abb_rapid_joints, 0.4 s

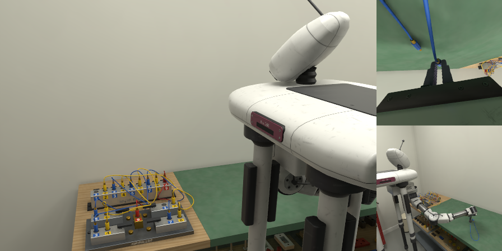R joints 93 70 -78 71 111 -78 107, 688 -406 72, 52 52 -68, -71 70 -1, 13. Torso joints 667. Base. Camera -578 532 774, 92 -25 -29, -27 -96 -2
MoveAbsJ [92.6,69.8,-77.6,71.0,111.4,-78.4,106.7], vmax, fine, tool0;
g_MoveTo 12.6;
Set_torso [667.3];
Set_base [0.0,0.0,0.0];

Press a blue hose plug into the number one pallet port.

MoveAbsJ [90.0,77.9,-78.8,80.2,111.0,-85.4,110.0], vmax, fine, tool0;
g_MoveTo 0.0;
